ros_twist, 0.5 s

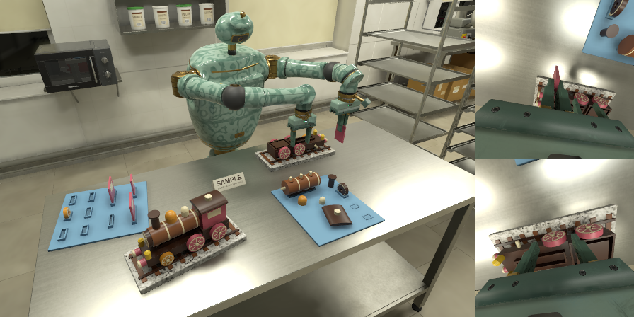R 481 97 96, 0 0 -100, -17 -99 0, 63. L 594 208 176, 0 0 -100, -17 -99 0, 5. Base. Camera 1300 -761 719, -72 47 -52, 56 83 -1

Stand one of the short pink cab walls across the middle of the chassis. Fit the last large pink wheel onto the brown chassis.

right_twist: {linear: {x: 0.018, y: -0.179, z: 0.022}, angular: {x: 0.00, y: -0.01, z: -0.43}}
right_gripper: {position: 0.063}
left_twist: {linear: {x: -0.114, y: -0.096, z: -0.010}, angular: {x: 0.00, y: 0.00, z: 0.00}}
left_gripper: {position: 0.000}
cmd_vel: {linear: {x: 0.000, y: 0.000}, angular: {z: 0.000}}
